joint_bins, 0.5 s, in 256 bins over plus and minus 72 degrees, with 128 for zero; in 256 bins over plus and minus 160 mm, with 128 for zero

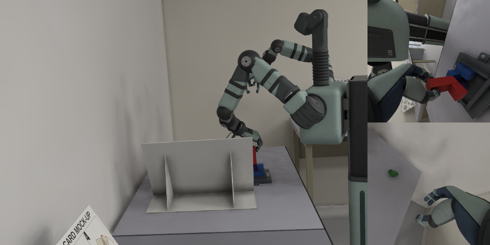R joints 167 61 39 98 74 -16 -60, 471 -400 334, -1 0 -100, 100 0 -1, 35, tips 13 15 105, 20 63 105, 5 63 105, -8 34 55. L joints 138 -4 -5 117 -60 -40 -141, 342 52 142, 14 -49 -86, 94 33 -3, 21, tips 13 -21 104, 20 -54 106, 5 -55 105, -8 -36 48. Torso joints 701. Base. Camera -262 1930 655, 44 -88 -19, -90 -43 -8

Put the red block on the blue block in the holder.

128 128 128 128 128 128 128 113 128 128 128 128 128 128 128 128 128 128 128 128 118 126 128 125 131 134 123 18 129 128 128 128 129 128 128 128 128 128 127 127 128 128 128 128
